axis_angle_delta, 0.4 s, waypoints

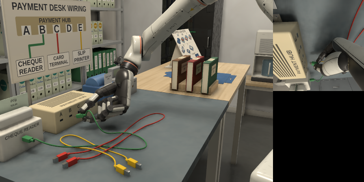R 700 235 925, 30 93 -23, -31 -14 -94, 0, tips 22 63 175, 22 90 177, 9 64 89, -14 61 79, -31 59 72. Base. Camera 21 728 1223, 65 -71 -27, -74 -68 0

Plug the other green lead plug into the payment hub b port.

position: 0.7 0.1 -0.2; rotation: 0.32 -0.87 -0.36 1.6; gripper: 0.0; thumb: 0.0 0.7 -0.2; index: 0.2 -0.9 -0.2; middle: 0.0 -0.1 0.0; ring: 0.0 0.0 -0.1; little: 0.1 0.0 0.0
